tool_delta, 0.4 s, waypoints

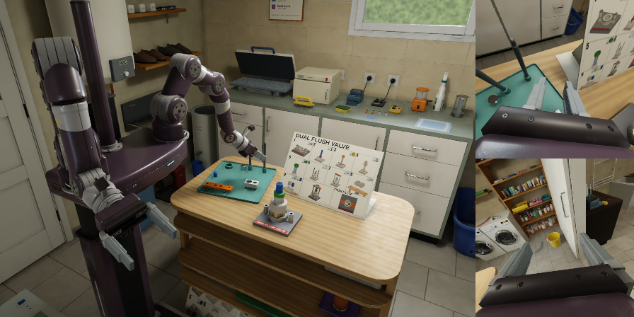R -180 469 538, 73 31 -61, -66 10 -74, 94. L 103 760 1511, 70 65 30, 40 -1 -92, 36. Base. Camera 1746, -1 45 89, 100 1 0

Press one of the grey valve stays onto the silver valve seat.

R500500500500500500500 L494419527512502491500 B500500500
